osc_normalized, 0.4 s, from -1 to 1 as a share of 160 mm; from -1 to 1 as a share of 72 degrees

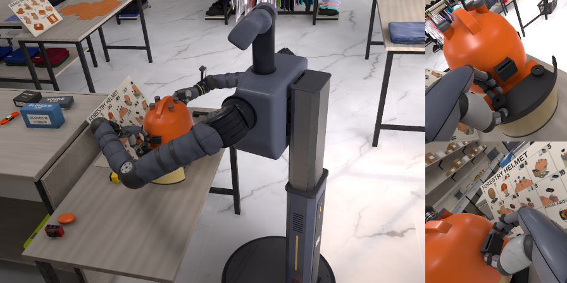R 563 -163 224, -26 95 -18, 96 27 0, 29, tips 14 24 124, 23 68 125, 6 68 125, -10 43 56, -22 42 51. L 531 137 198, -21 -15 -97, 0 99 -15, 26, tips 16 -28 123, 24 -70 125, 6 -68 124, -10 -42 56, -22 -41 51. Base. Camera -477 1104 1163, 46 -67 -58, -86 -51 -9

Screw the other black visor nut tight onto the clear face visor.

[0.000, 0.000, 0.000, 0.000, 0.000, 0.000, 0.70, 0.000, 0.000, 0.000, 0.000, 0.000, 0.000, 0.000, 0.000, 0.000, 0.000, 0.000, 0.000, 0.000, 0.000, 0.000, -0.002, 0.003, 0.000, 0.003, 0.007, 0.309, 0.36, -0.009, 0.024, 0.009, 0.000, 0.000, 0.000, 0.000, -0.008, 0.007, 0.000, 0.010, 0.026, 0.005, 0.013, 0.038, 0.000, 0.000, 0.000]
